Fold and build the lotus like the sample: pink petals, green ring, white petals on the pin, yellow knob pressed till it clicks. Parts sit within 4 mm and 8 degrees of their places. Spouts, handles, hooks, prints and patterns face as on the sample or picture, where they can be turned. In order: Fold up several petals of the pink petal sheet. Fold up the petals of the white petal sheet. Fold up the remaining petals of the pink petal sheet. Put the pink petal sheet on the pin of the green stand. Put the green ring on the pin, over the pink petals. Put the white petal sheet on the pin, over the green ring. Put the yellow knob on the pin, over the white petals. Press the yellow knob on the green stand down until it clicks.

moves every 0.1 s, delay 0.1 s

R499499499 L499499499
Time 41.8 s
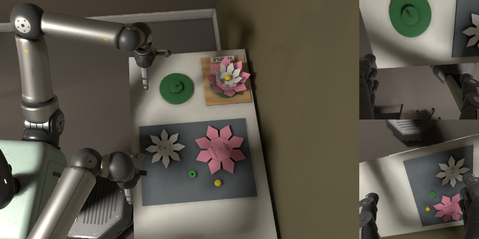C572 R459738276500600500506500600126t500425645i523574647m500574647r477574647e414664211 L464755384500600500493500400126t500576645i523426647m500426647r477426647e388673379

B500503500
B500511501
B501522502
B501534503
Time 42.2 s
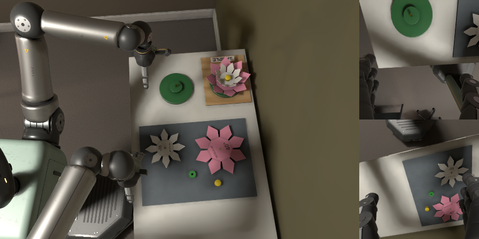C572 R459738281500600500506500600126t500425645i523574647m500574647r477574647e414664216 L464754390500600500494500400126t500576645i523426647m500426647r477426647e388673383

R499500504 B501543504
B501551505
B501555506
B501559506
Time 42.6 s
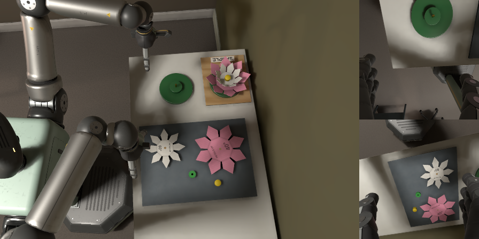C572 R460738303500600500505500600126t500425645i523574647m500574647r477574647e417664237 L464755411500600499495499400126t500576645i523426647m500426647r477426647e388673405

B501561506
B501559506
B501556506
B501550505
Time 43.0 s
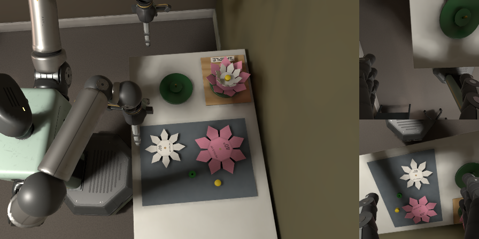C572 R462738331500600499503501600126t500425645i523574647m500574647r477574647e419664264 L464755439500600499497499400126t500576645i523426647m500426647r477426647e388673431

B500543504
B500535503
B501525502
B501514501
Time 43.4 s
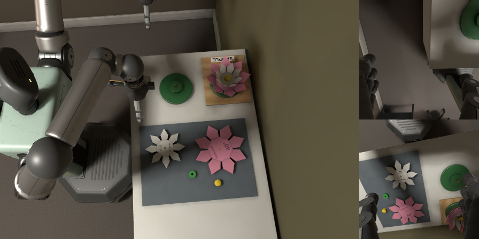C572 R462738347500600499502501600126t500425645i523574647m500574647r477574647e421664280 L463755456500600499498499400126t500576645i523426647m500426647r477426647e387673447

hold
hold
hold
hold
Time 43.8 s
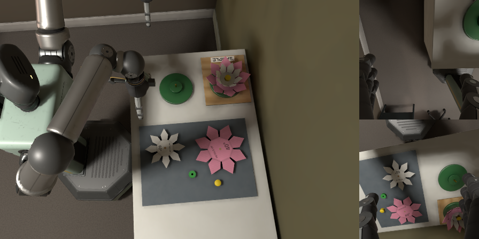C572 R462738347500600500502500600126t500425645i523574647m500574647r477574647e421664281 L463754455500600500498500400126t500576645i523426647m500426647r477426647e387672448

hold
hold
hold
hold
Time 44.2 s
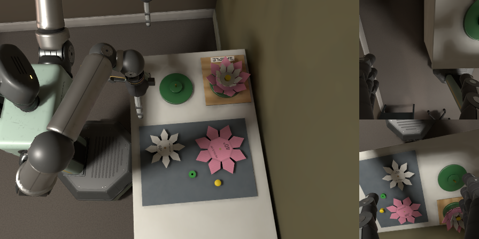C572 R462738348500600499502501600126t500425645i523574647m500574647r477574647e421664281 L463755457500600499498499400126t500576645i523426647m500426647r477426647e387673448

hold
hold
Lt500495502i500502501m500503501r500503501
Lt500469510i500512505m500512505r500512505
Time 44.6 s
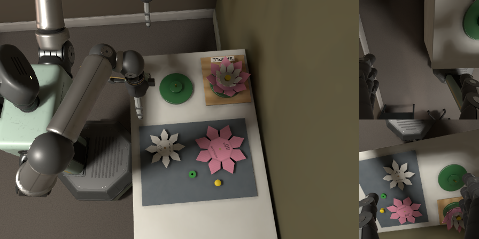C572 R462738348500600500502500600126t500425645i523574647m500574647r477574647e421664281 L463755456500600500498500400126t500575645i523426647m500426647r477426647e387673448

Lt500435509i500534510m500534510r500534510
Lt500407495i500558508m500555509r500555509
Lt500406477i500555505m500555505r500555505
Lt500432474i500538500m500539500r500539500
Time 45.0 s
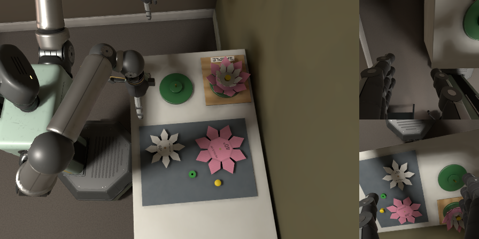C572 R462738348500600500502500600126t500425645i523574647m500574647r477574647e421664281 L463755456500600499498499400011t500500652i523472657m500471658r477471658e387673448

hold
Lt500482489i500501500m500515498r500504499
Lt500492494i500503494m500519493r500504494
Lt500502497i500505479m500521477r500500479
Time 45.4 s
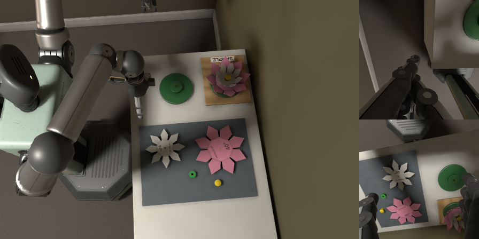C572 R462738348500600500502500600126t500425645i523574647m500574647r477574647e421664281 L463755457500600499498499400000t500484645i523491656m500472658r477493655e387673448

Lt500515498i500500459m500519459r500498460
Lt500519500i500496458m500512455r500494459
Lt500518501i500489472m500512463r500490475
Lt500509500i500492489m500506481
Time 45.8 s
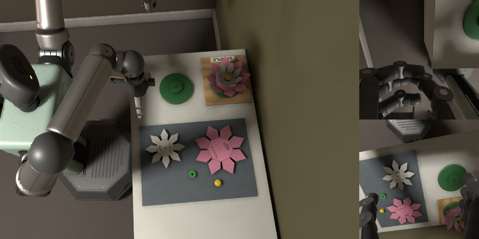C572 R462738348500600500502500600126t500425645i523574647m500574647r477574647e421664281 L463755456500600499498499400000t500497644i523494612m500487616r477494613e387673448

Lt500505500i500495496r500495497
Li500497499m500500497r500497497
Rt500504502i500498501m500498501r500498501 Lt500501501i500499499m500501496
Rt500525509i500488505m500488505r500488505 Lm500502496
Rt500560510i500466510m500466510r500466510 Lr500500499
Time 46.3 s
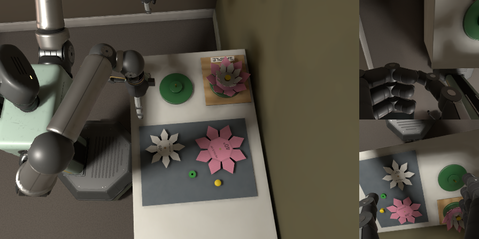C572 R462738348500600500502500600125t500429647i523571648m500571648r477571648e421664281 L463755456500600499498499400000t500501644i523489608m500487609r477489609e387673448

Rt500589498i500443508m500443508r500443508 Lt500499501
Rt500598477i500444504m500444504r500444504
Ri500462500m500462500r500462500 Lt500499501m500501499
hold
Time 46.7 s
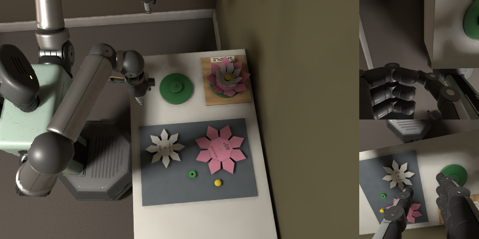C572 R462738348500600500502500600000t500509649i523520657m500522657r477520657e421664281 L463755456500600499498499400000t500501645i523489608m500488609r477489608e387673448

Rt500520488i500489497m500480497r500488497
Rt500510492i500453470m500439472r500453471
Rt500502492i500440409m500420410r500439408
Rt500490491i500480373m500452369r500481371
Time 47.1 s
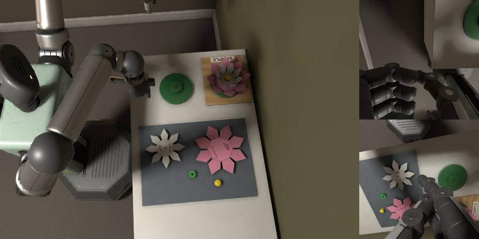C572 R462738348500600500502500600000t500517645i523486645m500525657r477486645e421664281 L463755456500600499498499400000t500500645i523489608m500489608r477489608e387673448

Rt500489490i500519392m500474366r500522388
Rt500496488m500481367r500541440
Rt500501492r500531477
Rt500505493m500497373r500530479
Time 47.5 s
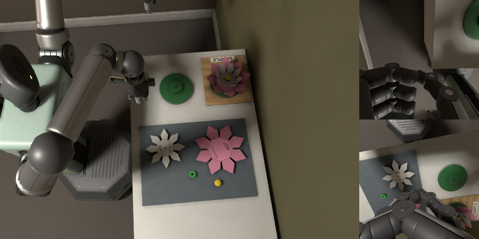C572 R462738348500600500502500600000t500490642i523460543m500498649r477460540e421664281 L463755456500600499498499400000t500500645i523489608m500489608r477489608e387673448

Rt500508494m500501375
Rt500510494m500504376
Rt500512494 L499499500500499499500
Rt500512495m500508378 L499500502499496499500
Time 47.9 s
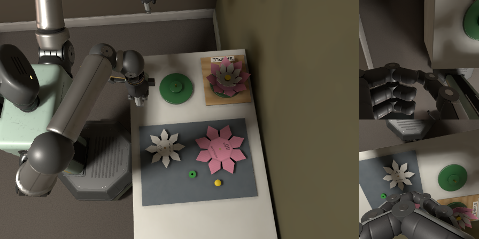C572 R462738348500600500502500600000t500482639i523460543m500491644r477460540e421664281 L463755457500600499498499400000t500500645i523489608m500489608r477489608e387673448

Rt500516494m500510379 L499501505498493498500
L500501508497490497500
Rt500514497m500511380 L500502510496487495500
Rt500516497 L501504511495483495500
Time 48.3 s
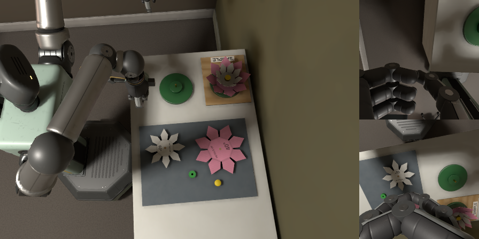C572 R462738348500600500502500600000t500481637i523460543m500490643r477460540e421664281 L464756460505600495513495401000t500500645i523489608m500489608r477489608e384676453

L501506512494481495500
L502507513493479495500
Rm500511380 L504509514492476494500
L505512514490474495500
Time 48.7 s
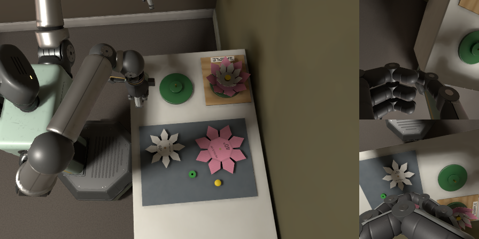C572 R462738348500600500502500600000t500481637i523460543m500489643r477460540e421664281 L465759465514598489538484409000t500500645i523489608m500489608r477489608e379686461

L506515513488472496500e491530521
L508518511486471496500e492533520
Rt500516498 L512521508484470497500
Rt500516497 L515524504483469498500
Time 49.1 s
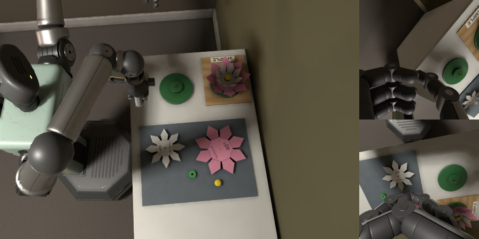C572 R462738348500600500502500600000t500481637i523460543m500489643r477460540e421665281 L470767471528593477573463442000t500500645i523489608m500489608r477489608e375700470

Rt500516498 L518526501481469500500
L523527495479469501500
Rt500516497m500511379 L527527489478470503500e514549514
Rt500516498 L531528482477471505500e520551511
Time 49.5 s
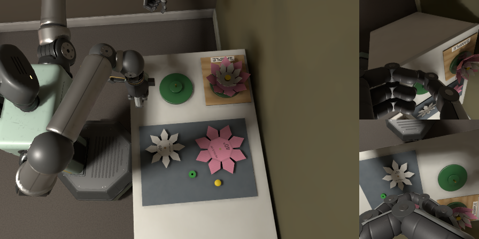C572 R462738348500600500502500600000t500481637i523460543m500489643r477460540e421665281 L479777470539586466588455487000t500500645i523489608m500489608r477489608e378720477

L535527476477472506500e522550508
L538525469476473508500
Rt500514498 L542523460476475510500e535545499
L544523453477477512500e540541493
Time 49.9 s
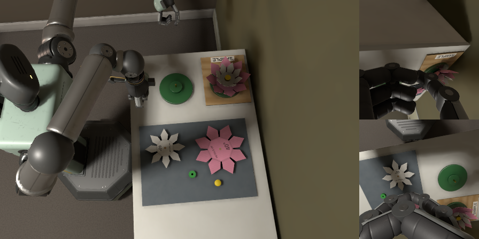C572 R462738348500600500502500600000t500481637i523460543m500489643r477460540e421664281 L495789459546576454588470538000t500500645i523489608m500489608r477489608e390740479

Rt500516497 L547520444478479512500e543535489
Rt500514498 L547519436479481513500e546529485
L545517429481483514500e548525480
L542514424484485514500e550516477
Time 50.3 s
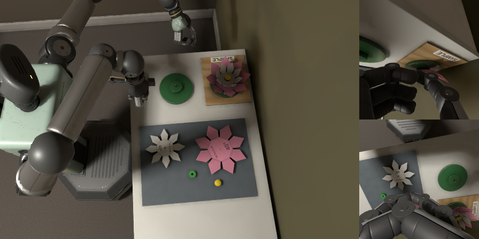C572 R462738348500600499502501600000t500481637i523460543m500489643r477460540e421664281 L516798434547569444574503567000t500500645i523489608m500489608r477489608e410753472

L539512419487487514500e552511472
L535507419490488513500e550503470
L530504420492489512500e548496468
L525502421494489511500e546491466
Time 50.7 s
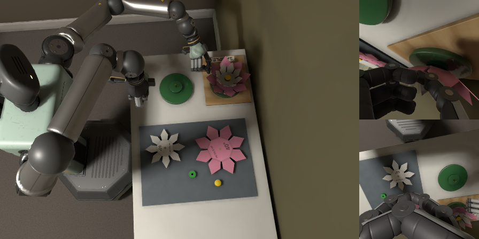C572 R462738348500600499502501600000t500481637i523460543m500489643r477460540e421664281 L532802401544567441557531576000t500499644i523489608m500489608r477489608e431754460

L523502424496490510500e544488463
L522499429498490508500e539485462
L519492441499489505500e531482466
L518487446499489502500i500499502e528480466
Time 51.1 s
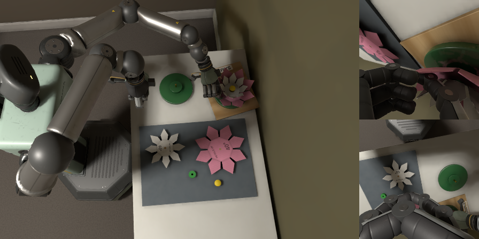C572 R463738348500600500502500600000t500481637i523460543m500489643r477460540e421664281 L542802370543570443540542582000t500498644i523490606m500489608r477489608e447748446

L516490452500490502500i500499501e524478466
L519490457500491500500e521478467
L515491464500492500500t500504502i500500501e517480472
L509486472500492498500t500502501e511481477
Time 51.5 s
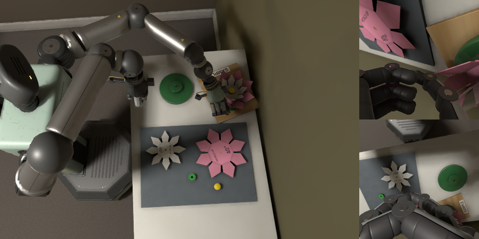C572 R463738347500600500502500600000t500481637i523460543m500489643r477460540e421664281 L550798350549571450526543586000t500499645i523489608m500489608r477489608e456738432

L506485477500493498500t500501500e509484479
L505488481500494498500e507486481
L506488484499495498500e505488485
L504493488499497498500e504494489
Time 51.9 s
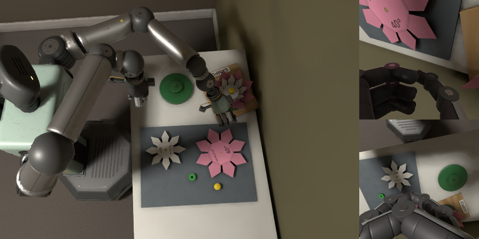C572 R462738348500600499502501600000t500481637i523460543m500489643r477460540e421664281 L554792341556569455518543589000t500500645i523489608m500489608r477489608e459732425

L503495492500498499500e502495492
L501496496e502496493
hold
hold
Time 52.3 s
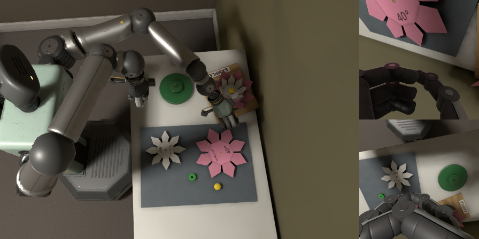C572 R462738348500600500502500600000t500481637i523460543m500489643r477460540e421664281 L555791338558569456517543589000t500500645i523489608m500489608r477489608e460730422

hold
hold
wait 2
L498498499
hold
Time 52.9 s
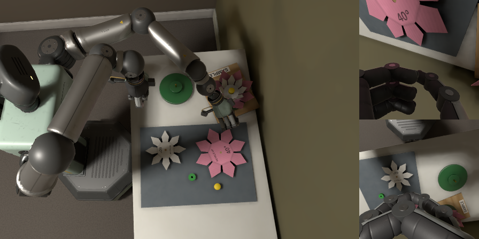C572 R462738348500600500502500600000t500481637i523460543m500489643r477460540e421664281 L555791338557569456517543589000t500500645i523489608m500489608r477489608e460730423

hold
hold
R503503497501503501500 L499500499
R509508495502506501500 L500501499
R518514492504510503500 L501504498
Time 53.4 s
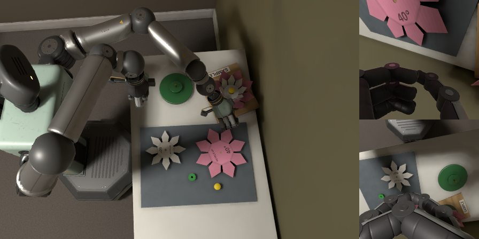C572 R463739347499600500505500600000t500481637i523460543m500489643r477460540e423666280 L554791338558569456517543589000t500500645i523489608m500489608r477489608e460730422

R526521489506515504500 L502506498
R534528485507520505500 L503508498
R539532483508524506500 L504509497500500499500
R542535482509525507500e533534473 L505510497
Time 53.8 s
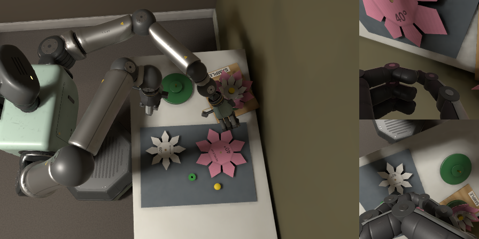C572 R476749343494599510529492595000t500481637i523460543m500489643r477460540e437676271 L556794338557569456517543589000t500500645i523489608m500489608r477489608e461732421

R543536482510526507500 L506512497
R542535482510526506500 L507515497
R542535482509526506500 L508516497
R543536482509526506500 L508517496
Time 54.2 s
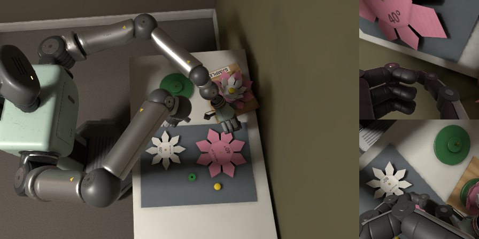C572 R495765336490596527565485575000t500481637i523460543m500489643r477460540e449693260 L560800337558569456517543589000t500500645i523489608m500489608r477489608e462736417

R542535483509526506500 L508517496
R542535483509526507500 L507515497
R542536483510526507500e513540487 L506514498
R542536482510526506500 L505511498
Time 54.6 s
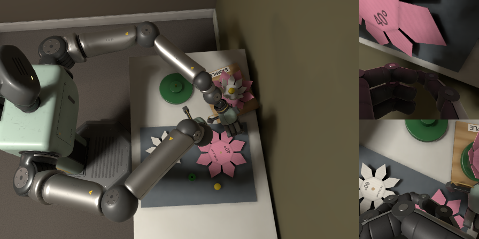C572 R516783328495589545592487538000t500481637i523460543m500489643r477460540e456710253 L564808335558569456517543589000t500500645i523489608m500489608r477489608e463741413

R541535483509526506500 L504509498
R541535483509526506500 L503507499
R539534485509525506500 L502506499
R535530486508522505500 L501504499
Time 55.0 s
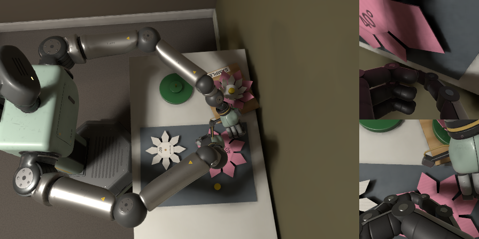C572 R533797321504583555600493503000t500481637i523460543m500489643r477460540e459727251 L566812335558569456517543589000t500500645i523489608m500489608r477489608e464743410

R528524490506518504500 L501501499
R518516493504512502500 L500499501
R511510496503508501500
R505503498
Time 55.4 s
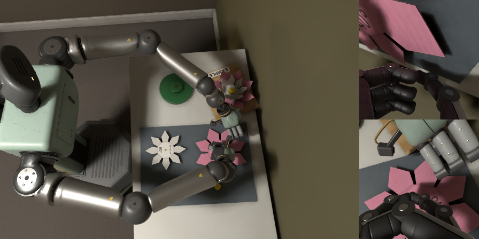C572 R544807317512579560598500480000t500481637i523460543m500489643r477460540e461736253 L567813334558569456517543589000t500500645i523489608m500489608r477489608e464744409

L498499500
hold
hold
hold
hold
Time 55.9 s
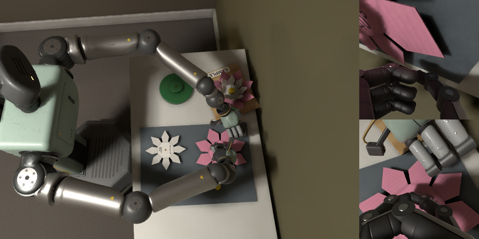C572 R545808317514579560598500478000t500481637i523460543m500489643r477460540e461736253 L566813334558569456517543589000t500500645i523489608m500489608r477489608e464744409

R497498500 L499499501
R497497501
hold
hold
hold
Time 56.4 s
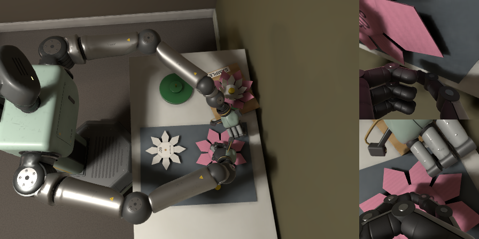C572 R545807317514579560598500478000t500481637i523460543m500489643r477460540e461736252 L566813335558569456517543589000t500500645i523489608m500489608r477489608e464744409

R497500497500501500500
R496501494
R496501491500501500500
R496501491500501500500
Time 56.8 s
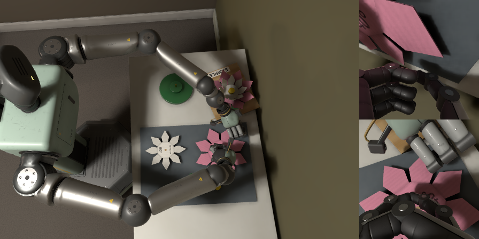C572 R544808315514579560597500477000t500481637i523460543m500489643r477460540e460736250 L566813335558569456517543589000t500500645i523489608m500489608r477489608e464744409

R496501492500501500500
R497501494500501500500
R498500497
R498500499
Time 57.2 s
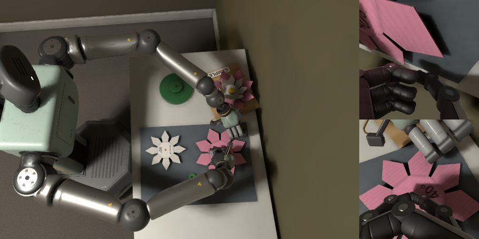C572 R543808312515579560597500476000t500481637i523460543m500489643r477460540e459737247 L566813335558569456517543589000t500500645i523489608m500489608r477489608e464744409

hold
hold
R499507500
R499514500e502507507
R499513500e502505506
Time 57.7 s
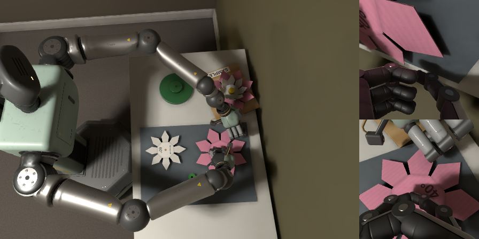C572 R543811312515579560597500476000t500481637i523460543m500489643r477460540e459738247 L566813335558568456517543589000t500500645i523489608m500489608r477489608e464744409

R498507500
R498504500
R498503501
R498502505
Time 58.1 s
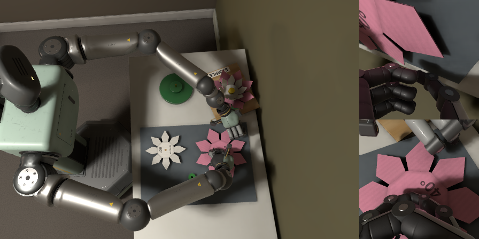C572 R543814312515579560597500476000t500481637i523460543m500489643r477460540e459739247 L566813335558569456517543589000t500500645i523489608m500489608r477489608e464744409

R498500509
R497500511
R497500511
hold
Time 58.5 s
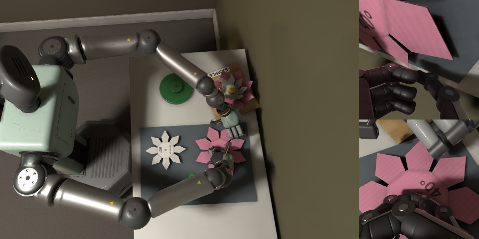C572 R543814316515579560597500476000t500480637i523460543m500489643r477460540e460740249 L566813335558569456517543589000t500500645i523489608m500489608r477489608e464744409

R498499503
R498494501
R498488500
R499483499
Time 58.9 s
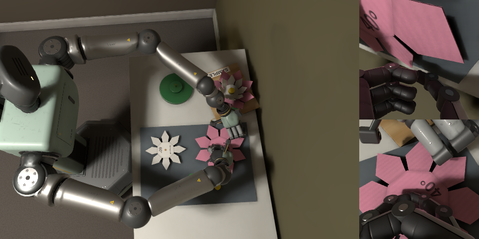C572 R543813317515579560597500476000t500480637i523460543m500489643r477460540e460739249 L566813335558569456517543589000t500500645i523489608m500489608r477489608e464744409

R499482500
R498488501
hold
R499499500
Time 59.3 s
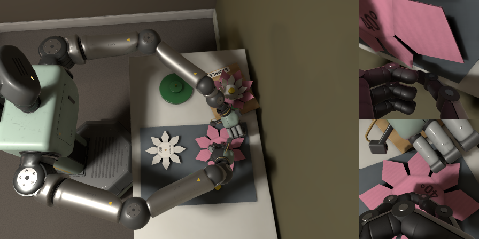C572 R543808317515579560597500476000t500480637i523460543m500489643r477460540e460736248 L566813335558568456517543589000t500500645i523489608m500489608r477489608e464744409

hold
R499499500499500500500 L499498501
R499498501498500501500 L501495501498501499500
R500497502496500501500 L503492502496503499500
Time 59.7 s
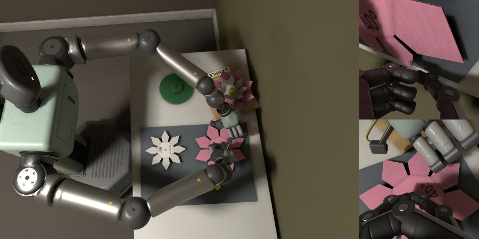C572 R543808317515579559597500476000t500480637i523460543m500489643r477460540e460736250 L567813335558568456517543589000t500500645i523489608m500489608r477489608e464744410

R501497502495500501500 L504491503495505499500
R501497502494500501500 L505490503494505499500
R501497502494501501500 L505490503494505499500
R500497502495501501500 L504492502495505500500
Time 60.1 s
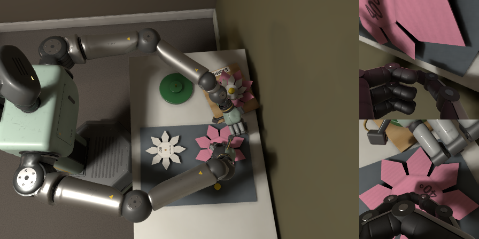C572 R544807317513584553597500476000t500480637i523460543m500489643r477460540e461733256 L569809336556564447523550584000t500500645i523489608m500489608r477489608e463745411

R499498501497500501500 L502495501
hold
hold
hold
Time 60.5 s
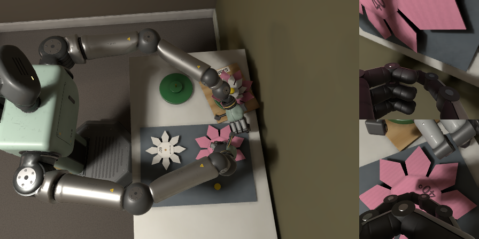C572 R545806318513586550597500475000t500480637i523460543m500489643r477460540e462732259 L570808336554562443526552581000t500500645i523489608m500489608r477489608e464745411

hold
hold
R498501500 L497502500
R498504500 L496505499
R498508500 L495507498
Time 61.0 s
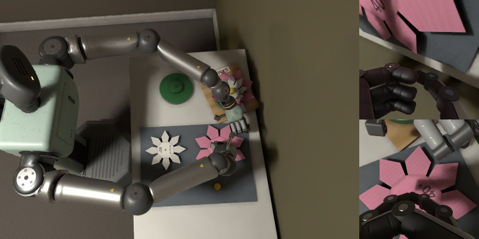C572 R545807318513586550597500475000t500480637i523460543m500489643r477460540e462732259 L570809336554562443526552581000t500500645i523489608m500489608r477489608e463746411

R498511500 L495507498
R498513500 L495507499500500499500
R498513501 L496506499
R498510501 L496506499e502501495
